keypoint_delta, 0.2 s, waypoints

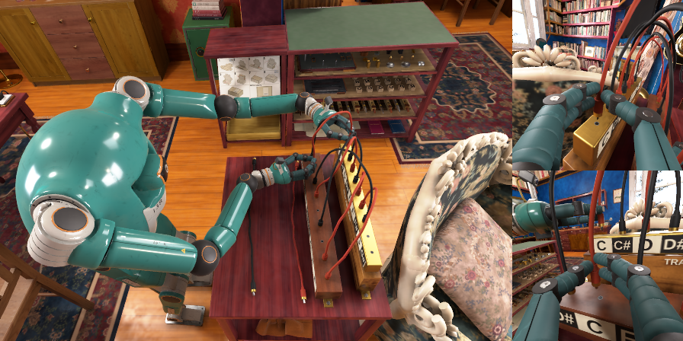R 141 772 690, 95 -5 32, 32 6 -95, 3, tips 0 -14 146, 12 3 146, -12 8 147. L 258 692 727, 52 -2 -85, -85 -5 -52, 3, tips 0 13 146, 12 -5 147, -12 -10 147. Base. Camera 888, -5 76 65, 100 6 0

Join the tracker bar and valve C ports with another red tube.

R500499499501505497498504505t500506497i500496498m500496498 L500501500504500502496500498t500488495i500509496m500508497
